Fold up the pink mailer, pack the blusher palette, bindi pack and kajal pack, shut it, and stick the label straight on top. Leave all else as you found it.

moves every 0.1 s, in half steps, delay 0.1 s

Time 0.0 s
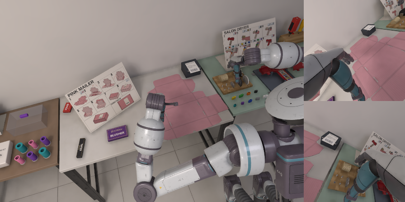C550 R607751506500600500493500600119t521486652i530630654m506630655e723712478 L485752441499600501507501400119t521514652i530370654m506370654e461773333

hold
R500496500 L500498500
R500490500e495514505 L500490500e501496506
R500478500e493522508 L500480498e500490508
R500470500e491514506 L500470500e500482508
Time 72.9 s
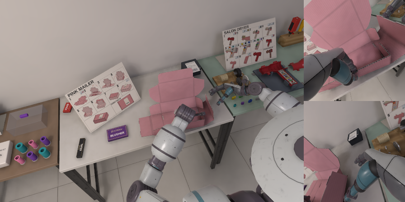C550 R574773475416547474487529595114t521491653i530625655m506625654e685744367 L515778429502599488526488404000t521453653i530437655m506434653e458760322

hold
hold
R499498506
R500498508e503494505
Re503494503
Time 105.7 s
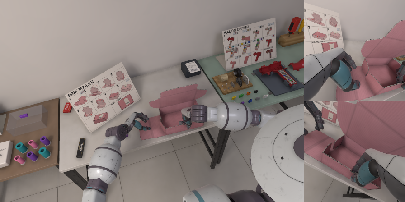C550 R524777429502600492479508597000t521547653i529564654m506564654e642739396 L461770430569571515522499402045t521475653i530409654m506410655e412727284

L522482499505504505500
L548462494513508512500
L572442492518510518500
L585436494521512522500
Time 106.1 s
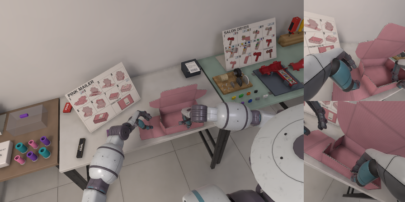C550 R524777429502600492479508597000t521547653i529564654m506564654e643739396 L467765429565574517518507402045t521475653i530409654m506410655e411726283

L588442507521514522500e501498524
L583456523516512519500
L576470541514510515500
L571476552513508513500
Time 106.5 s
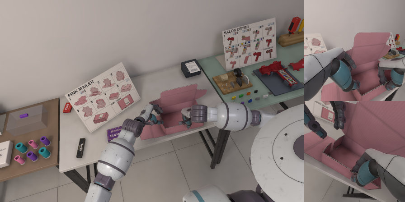C550 R524777429502600492479508597000t521547653i529564654m506564654e642739396 L483754431556580522508521403045t521475653i530409654m506410655e412726288

L560482557511508512500
L542482558508506508500
L516484562
L497488562502500502500m500499500
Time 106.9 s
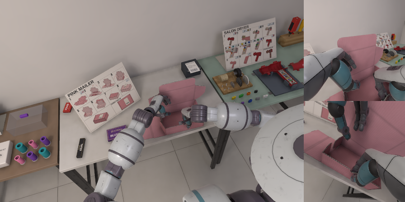C550 R524777429502600492479508597000t521547653i529564654m506564654e642739396 L496749444550583526500530404045t521475653i530409654m506410655e418731302

L487492562
L487494560
L486502556e513492542
L489508554e514492538
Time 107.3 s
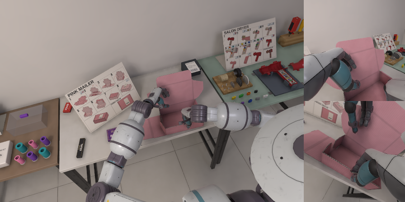C550 R524777429502600492479508597000t521547653i529564654m506564654e642739396 L494747455549583526501530405045t521475653i530409654m506410655e422730313

L488512550
L491512543502500500500m500498500
L493510526
L497504507
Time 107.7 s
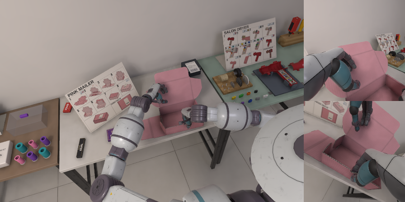C550 R524777429502600492479508597000t521547653i529564654m506564654e642739396 L491749466550583527500531405045t521475653i530409654m506411654e425729320

L504500472
L511502438m499497500
L514502415
L508504408498500498500
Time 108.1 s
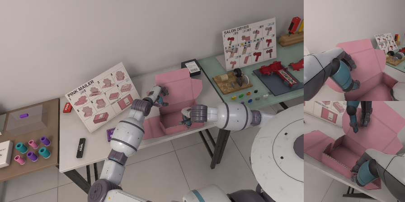C550 R524777429502600492479508597000t521547653i529564654m506564654e642739396 L493749457549583527501531405046t521475653i530409654m506408654e423730315

L478512411492498492500
L441524417488496484500m500501500e453474406
L408532424486494481500m501502500e450460402
L391536432485492477500
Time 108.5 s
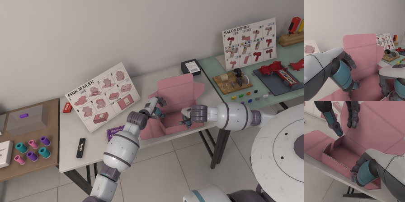C550 R524777429502600492478508597000t521547653i529564654m506564654e642739396 L489751441553581525504527404047t521475653i530409654m505407654e416729298

L385538435482492473500
L385540433481492469500
L387538433482492465500
L394538435484492465500
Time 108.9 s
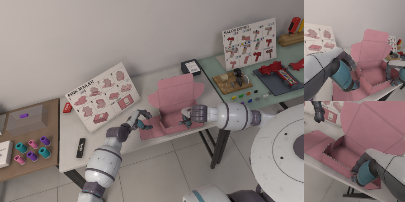C550 R524777429502600492479508597000t521547653i529564654m506564654e643739396 L463759424568571519515512402046t521475653i530409654m506409654e408721278

L413532448487492470500
L437524463491494477500
L467514481493498487500
hold
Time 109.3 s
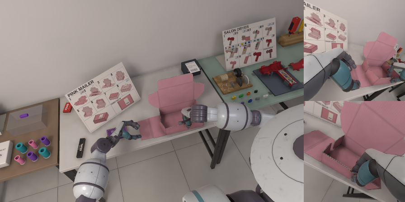C550 R524777429502600492479508597000t521547653i529564654m506564654e643739396 L447764413579558518522501402046t521475653i530409654m506409654e408721266

hold
hold
hold
hold
R502504498502500500500 L484524493t500504500i500496500m500496500
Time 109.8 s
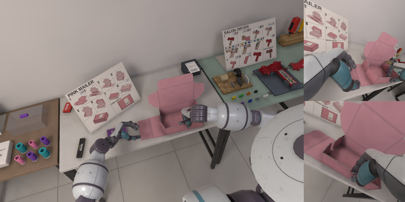C550 R524777429502600492479508597000t521547653i529564654m506564654e642739396 L447764413580558517521500402046t521475653i530409654m506409654e408721265

R502486502 L472544486i500495500m500495500e506510489
R497464515491500498500 L478556484e508518492
R492444528476500495500 L488554490e514524497
R490444539466500493500 L501558496e517530502
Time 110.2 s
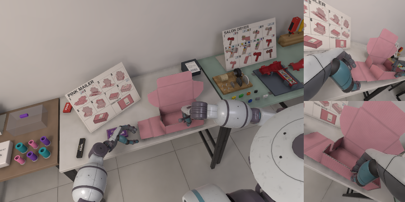C550 R524774430502600491479509597000t521547653i529564655m506564654e642737398 L443771411580558517521500402054t521479653i530405654m506405654e409723264

R490446547463500492500 L507550503e515526505
R490454547463500492500 L522542505e512522508
R493460541470500492500 L534532507e510516506
R495476524481500496500 L543520507
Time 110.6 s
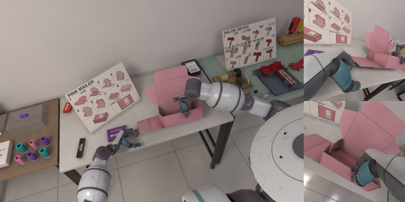C550 R522761439508593463480538590000t521547653i529564655m506565654e632729405 L445782411580558517521500402054t521479653i530404654m506404654e412729265

R499494506496500499500 L541510507
R506520482513500503500 L531502503
R509534465526500505500 L523496501
R511544455530500506500 L516492499
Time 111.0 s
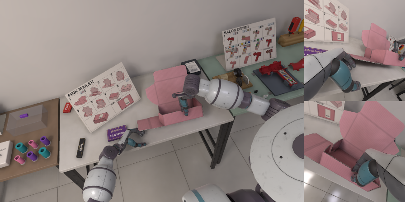C550 R522761439508593464480537591000t521547653i529564655m506565654e630728406 L453784412580558517521500402054t521479653i530404654m506404654e413731267

R509548457532500507500 L514492499
R507552459532500507500 L516494500
R506554464530500508500e541530473 L515494501
R504548472524500505500 L508496500
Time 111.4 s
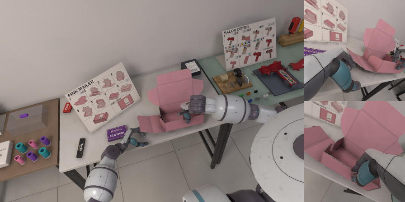C550 R524770432504599484479516596000t521547653i529564655m506564654e639735400 L456782412580558517521499402054t521479653i530404654m506404654e412730266

R504540483513500503500 L504498501502502502500i500500501
R500530492500498500500 L501496504510512506500
R500524500491498498500 L502490508517526513500
R499518504491500498500 L501484512522536518500
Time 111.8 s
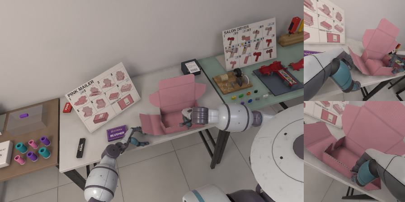C550 R524777429501600495478505597000t521547653i529564655m506564654e644739396 L457781412579560515516505401055t521479653i529404655m506404654e413731267

L503482516525540521500e514522544
R500518502 L506478519527540523500e511516549
L509472521527542521500e512512553
L511470522527542521500i501500499e511508559
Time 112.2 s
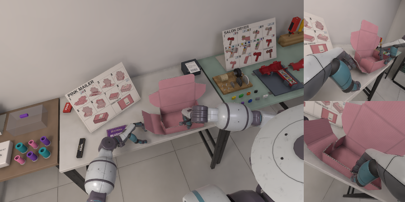C550 R524777429501600493479508597000t521546653i529563654m506563654e643739396 L458777415572569506485523404054t521479653i529405655m506404654e416735275

L511468524527542521500
L514468526527542521500
L514468528527542521500
L515472531526540523500
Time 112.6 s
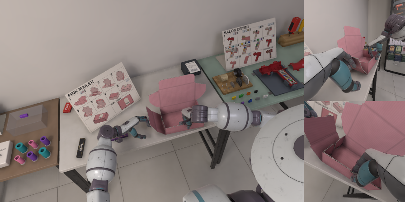C550 R524777429501600492479508597000t521546653i529563654m506563654e643739396 L460771419561579501453537420054t521479653i530405654m506404654e419737287

L516476535526540523500i500498500
L519478539525540521500
L519478539525542521500
L521478538527542521500
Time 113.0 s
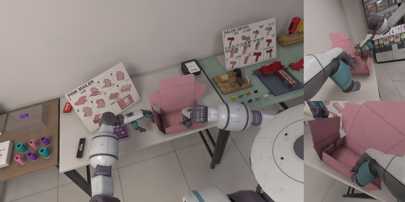C550 R524777429501600492479508597000t521546653i529563654m506563654e643739396 L463766426548588501427540445054t521479653i530405654m506404654e422736303

L521478538525540521500i500499501e513474569
L521482532523534520500
L514482528518526517500i500501500m499499501
L510490516510516508500
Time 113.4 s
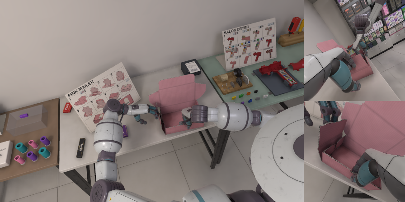C550 R524777429501600492479508597000t521546653i529563654m506563654e643739396 L467762433535593506410535475055t521479653i530403655m506405654e425732317

hold
hold
hold
hold
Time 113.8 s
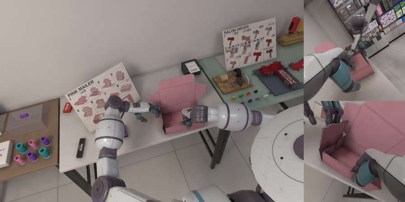C550 R524777429501600492479508597000t521546653i529563654m506563654e643739396 L468761434533594507408534480054t521479653i530404654m505405655e426730321

L521506510500500498500m501499500
R502518502 L541510518501502494500
L554514523501504494500
L554516523501504496500
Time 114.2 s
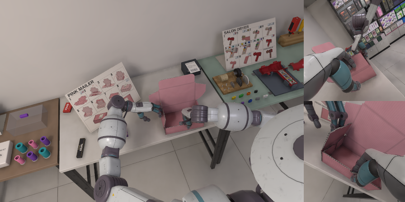C550 R524777429501600492479508597000t521546653i529563654m506563654e643739396 L472762436536593507409536481055t521479653i530404654m506404655e428732322

L555518519500502502500
L554522515498500509500
L550532514498500511500e511502514
L541540511498500511500i500497501e511502512
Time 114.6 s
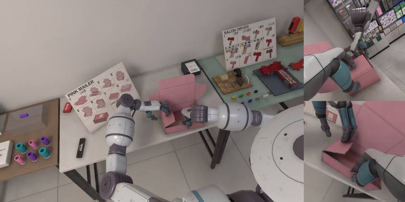C550 R524777429501600492479508597000t521546653i529563654m506563654e643739396 L484766439534594506408534482053t521479653i530406654m506405654e433735326

L529542512497500513500m499498500e513504512
L519534512497500513500
L510520510498500509500
hold
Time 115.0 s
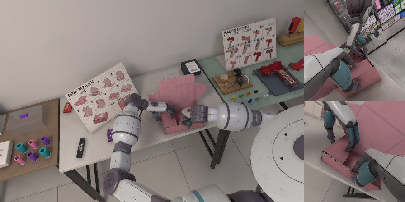C550 R524777429501600492479508597000t521546653i529563654m506563654e643739396 L490773441527596504405527482055t521479653i530404655m506404654e436735330

Lt501500500
hold
L499504504500500502500i500503499m500501500
L497512505499500506500i500506499m500504500
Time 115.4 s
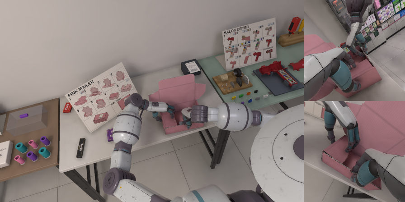C550 R524777429501600492479508597000t521546653i529563654m506563654e643739396 L490773441525597504405526482056t521480653i530404655m505403654e436735330

L495518507498500511500
L493520508497498513500i500504500m500499500
L493520508497498513500t500494500m500501500
L491522506497500515500
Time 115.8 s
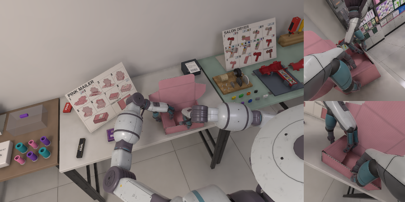C550 R524777429501600492479508597000t521546653i529563654m506563654e643739396 L489776442518598503403518481053t522479653i530409654m505404654e436734331

L492522508497500515500t500494500i499503500m500503500
L492522508497500515500t500496500i499504500m500503500
L492522508497500515500t500496500m500503500
L492520508497500515500i500504500m500503500
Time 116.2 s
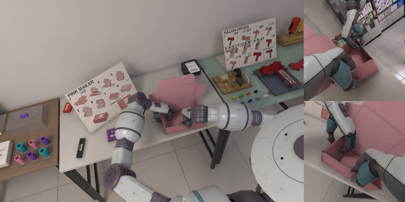C550 R524777429501600492479508597000t521546653i529563654m506563654e643739396 L487780443509600501402509481044t522473653i530410654m505407654e436732333

L493520506497500515500t500497499i500505499m500503500
L495512503t500497499i500505499m500503500
L497504503499500504500t500497500m500503500
Lt500498500i500503500
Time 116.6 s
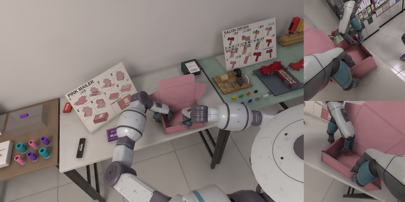C550 R524777429501600492479508597000t521546653i529563654m506563654e643739396 L486783444500600500402500481036t522469652i530414654m506411654e437731335

L497500503t500497500i500504500m500502500
Lt500496499i500506499m500503499
L497498503t500495499i500507499
Lt500495499i500507499m500503500
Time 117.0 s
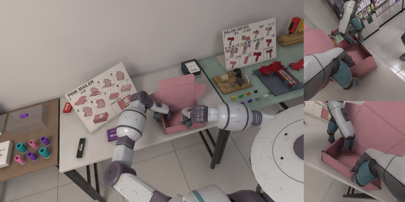C550 R524777429501600492479508597000t521546653i529563654m506563654e643739396 L485783444499600500402499481031t522466652i530415654m506413654e437731335

Lt500495499i500507499m500503500
Lt500495499i500508499m500503500
Lt500495499i500509498m500503499
Lt500494499i500509498m500504499
Lt500493498i499510497
